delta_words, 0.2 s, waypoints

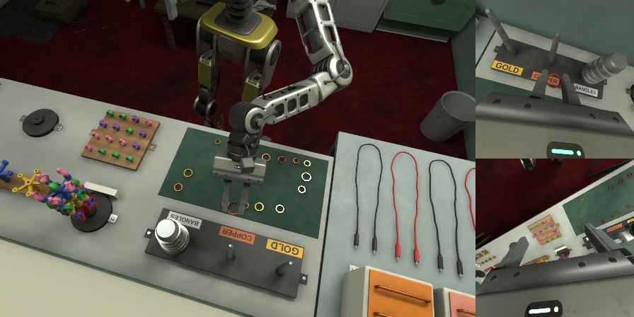R -184 359 570, 0 100 0, 86 0 -51, 110. L -3 612 205, -13 71 -69, -98 0 19, 27. Base. Camera 759, 1 88 48, 100 -1 0

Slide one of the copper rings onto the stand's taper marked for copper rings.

R right 0 L left 3 up 28 near 41 ccw 1 close 27 B500500500
